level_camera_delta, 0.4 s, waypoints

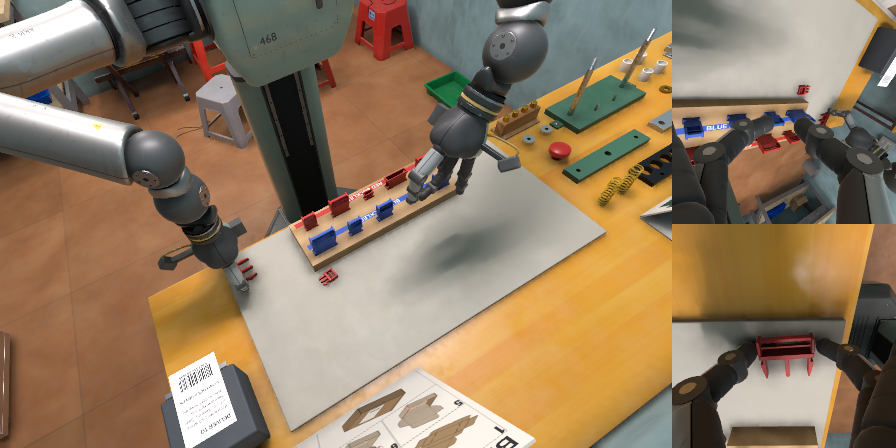R -275 619 349, 0 100 0, -54 0 84, 53, tips 0 -33 145, 23 100 132, 0 37 146, -23 99 132. L 82 472 394, -50 82 -27, -60 -55 -57, 17, tips 0 18 145, 23 -101 131, 0 -17 147, -23 -103 129. Base. Camera 646, -10 80 59, 99 12 0

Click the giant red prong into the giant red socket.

R500497500500500500481t500503500i500503497m500497500r500504496 L501499500498504499501t500500500i500498499m500500500r500501500 B500500500
